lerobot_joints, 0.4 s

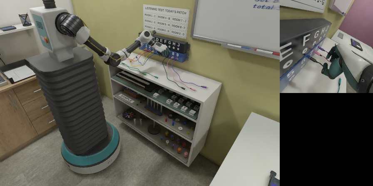R joints 33 8 74 -37 -80 79, 591 -419 984, 31 -15 -94, 15 -97 20, 8, tips 18 30 106, 18 64 108, 7 43 74, -10 41 64, -21 39 59. Torso joints 408. Base. Camera -459 -1155 1549, 58 57 -58, 68 -73 -3
{"j1.pos": 33.4, "j2.pos": 8.5, "j3.pos": 74.1, "j4.pos": -36.7, "j5.pos": -80.4, "j6.pos": 79.4, "grip.pos": 8, "thumb_x.pos": 17.7, "thumb_y.pos": 30.5, "thumb_z.pos": 106.0, "index_x.pos": 17.7, "index_y.pos": 63.8, "index_z.pos": 108.0, "middle_x.pos": 6.6, "middle_y.pos": 43.4, "middle_z.pos": 74.4, "ring_x.pos": -10.3, "ring_y.pos": 41.1, "ring_z.pos": 64.4, "little_x.pos": -21.5, "little_y.pos": 38.7, "little_z.pos": 58.6, "t1.pos": 408.4, "forward.pos": 0.0, "left.pos": 0.0, "turn_left.pos": 0.0}

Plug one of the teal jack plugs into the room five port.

{"j1.pos": 20.0, "j2.pos": 13.0, "j3.pos": 90.9, "j4.pos": -31.6, "j5.pos": -76.7, "j6.pos": 50.8, "grip.pos": 9, "thumb_x.pos": 18.0, "thumb_y.pos": 30.0, "thumb_z.pos": 106.0, "index_x.pos": 17.7, "index_y.pos": 64.0, "index_z.pos": 107.9, "middle_x.pos": 6.6, "middle_y.pos": 43.5, "middle_z.pos": 74.6, "ring_x.pos": -10.3, "ring_y.pos": 40.0, "ring_z.pos": 66.0, "little_x.pos": -21.5, "little_y.pos": 38.9, "little_z.pos": 59.6, "t1.pos": 408.4, "forward.pos": 0.1, "left.pos": 0.1, "turn_left.pos": 0.0}
